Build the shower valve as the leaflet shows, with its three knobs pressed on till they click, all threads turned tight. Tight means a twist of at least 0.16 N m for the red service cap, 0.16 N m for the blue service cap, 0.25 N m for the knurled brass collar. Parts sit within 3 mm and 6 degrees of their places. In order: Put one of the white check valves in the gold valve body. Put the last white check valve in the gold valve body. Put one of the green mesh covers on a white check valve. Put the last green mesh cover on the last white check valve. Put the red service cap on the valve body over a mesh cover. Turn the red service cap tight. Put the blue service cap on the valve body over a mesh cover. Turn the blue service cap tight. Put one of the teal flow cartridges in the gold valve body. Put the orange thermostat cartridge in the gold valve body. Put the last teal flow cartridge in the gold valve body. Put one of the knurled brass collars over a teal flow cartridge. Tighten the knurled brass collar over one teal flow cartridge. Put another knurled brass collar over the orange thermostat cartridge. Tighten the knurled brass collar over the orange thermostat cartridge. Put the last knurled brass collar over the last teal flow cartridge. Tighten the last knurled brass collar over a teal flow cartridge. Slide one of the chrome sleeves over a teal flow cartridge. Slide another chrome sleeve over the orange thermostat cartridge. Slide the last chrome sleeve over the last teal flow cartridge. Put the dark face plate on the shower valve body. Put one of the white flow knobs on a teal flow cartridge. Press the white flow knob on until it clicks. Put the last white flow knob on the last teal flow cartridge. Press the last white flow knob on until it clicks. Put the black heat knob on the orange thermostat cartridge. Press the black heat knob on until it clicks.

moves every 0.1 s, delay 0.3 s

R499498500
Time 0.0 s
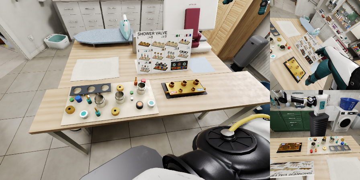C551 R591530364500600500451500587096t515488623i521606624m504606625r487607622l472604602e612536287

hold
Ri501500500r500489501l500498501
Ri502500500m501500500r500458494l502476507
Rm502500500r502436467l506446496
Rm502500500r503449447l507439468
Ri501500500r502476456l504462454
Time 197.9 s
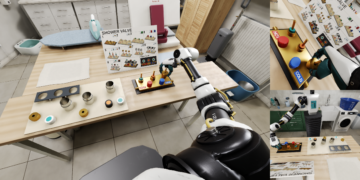C551 R556642403500600499442501581038t514520624i524573625m506573626r490540560l479540554e581602304

R499498499500556500500r500501498
R499498498500560499500
R499498498499562499500
R499498498499562499500t503518496r500501499
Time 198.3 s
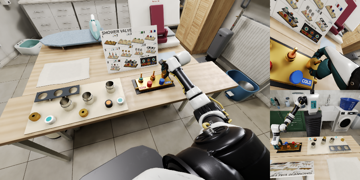C551 R556642403499600500504500600039t514520624i524573625m506574626r490541557l478541552e572611301

R499498498499563499500
R499498498499560499500
R499497498499552499500
R499497498499543500500t503520495i498490498
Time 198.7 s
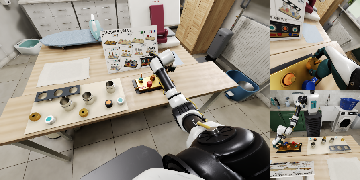C551 R557642403499600500575500566039t515520624i524573625m506574626r490542556l478542551e549612310

R499497498499537500500
R499497498500527500500t501510498i499495499m500494498
R498497497500515499500t500499500i501500500m500501500
R499498498500497500500t500497500i500502500m500502500
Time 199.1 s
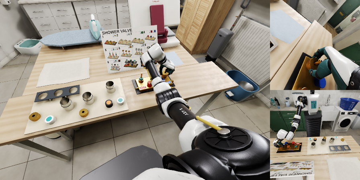C551 R557642403500600500600500507039t515519624i524573625m506573626r490543556l478542551e535599321

R499498498500480500500t500496500i500504500m500504500
R500498498500469500500t500493500i499506500m500506500r500499502l500499501
R499498497500462500500t500496500i500506500r500499503l501497503
R500498498500454500500i500503500m500503500r500498507l501498505
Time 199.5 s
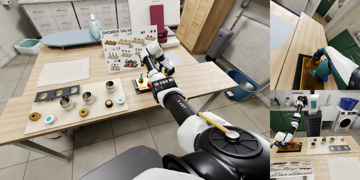C551 R557642403500600500600500493043t515517624i524575625m506576626r490543556l478542551e534598322

R500498498500446500500m500500499r500500505l500499503
R501498499500440500500r500499503l500500502
R500497499500438500500r500500502l500500502
R500498499500438501500
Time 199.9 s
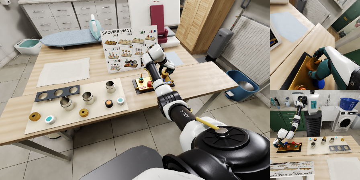C551 R557642403500600500589500546053t515513624i524581625m506581626r490541561l479539555e547611311

R499498499500440501500r500500502
R499498499500443501500r500500502l501500502
R499497499500447501500
R500497499500451501500r500500502
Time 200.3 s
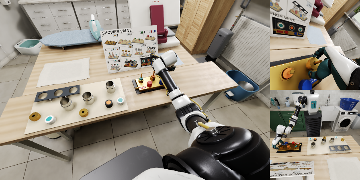C551 R557643403501600499528501596053t515513624i524581625m506580625r490541563l478539557e570612302

R501497499500453501500l500500501
R501498500500455501500t500505500i500495500m500495500
R501497500500456501500
R500498500500456501500t500505500i500495500
